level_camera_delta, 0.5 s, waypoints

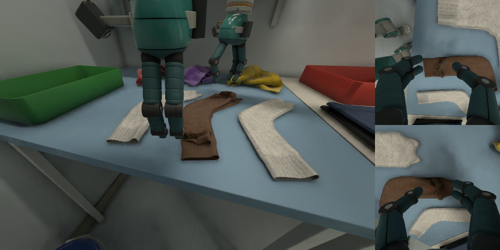R 116 105 405, -5 100 -3, 83 6 55, 56, tips 0 -37 145, 12 36 147, -12 36 147. L -23 103 175, 1 100 8, 4 -8 100, 56, tips 0 37 146, 12 -36 146, -12 -36 147. Base. Head -20 35. Camera 174, 0 58 81, 100 0 0

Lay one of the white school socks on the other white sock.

R407499522500500500501t500500500i500501500m500500500 L397498526500500500500t500500500i500499500m500500500 B500500500
